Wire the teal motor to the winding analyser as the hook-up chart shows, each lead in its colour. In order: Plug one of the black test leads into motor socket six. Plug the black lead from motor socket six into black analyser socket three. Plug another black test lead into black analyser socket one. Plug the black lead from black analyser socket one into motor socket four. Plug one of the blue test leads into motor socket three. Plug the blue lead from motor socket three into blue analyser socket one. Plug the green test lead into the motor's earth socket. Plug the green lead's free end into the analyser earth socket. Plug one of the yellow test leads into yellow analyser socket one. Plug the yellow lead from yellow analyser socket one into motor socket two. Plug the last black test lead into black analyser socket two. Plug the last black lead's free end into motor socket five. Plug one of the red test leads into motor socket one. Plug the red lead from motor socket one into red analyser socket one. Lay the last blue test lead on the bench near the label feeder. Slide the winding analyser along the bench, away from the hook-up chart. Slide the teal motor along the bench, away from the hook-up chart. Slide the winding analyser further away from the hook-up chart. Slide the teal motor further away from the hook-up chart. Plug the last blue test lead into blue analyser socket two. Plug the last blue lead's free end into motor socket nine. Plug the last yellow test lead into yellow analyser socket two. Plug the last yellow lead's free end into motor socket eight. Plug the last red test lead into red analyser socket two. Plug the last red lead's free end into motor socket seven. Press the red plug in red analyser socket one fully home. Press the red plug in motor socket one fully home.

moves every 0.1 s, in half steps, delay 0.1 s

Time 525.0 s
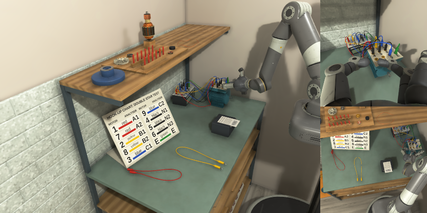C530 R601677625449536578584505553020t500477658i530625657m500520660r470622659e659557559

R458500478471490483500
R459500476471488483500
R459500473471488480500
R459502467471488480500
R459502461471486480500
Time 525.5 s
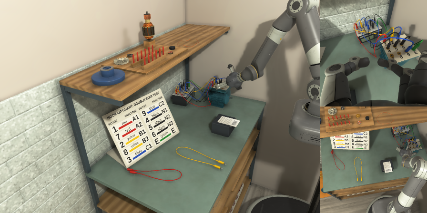C530 R587678617450564558579507560020t500477658i530625657m500520660r470622659e657546544

R461502454470484479500
R461504446471482478500
R463504433473482476500
R462504421473482473500
R467506411477482472500
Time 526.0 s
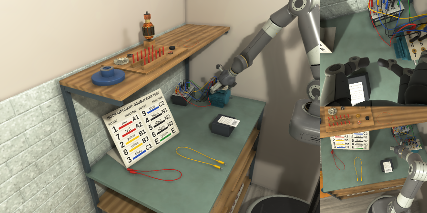C530 R577679601459586531571508570020t500477658i530625657m500520660r470622659e652544537

R472508401481484474500e463498469
R476510397485486475500
R482514394490490477500
R485516392494492479500
R488518392495494480500
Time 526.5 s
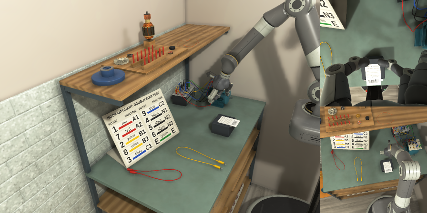C530 R571682573478596515563503578020t500477658i530625657m500520660r470622659e642543526

R489520393497496481500
R490522392498498483500
R492524393496498484500
R493526392495498486500e469510472
R495530394493500487500e468512477
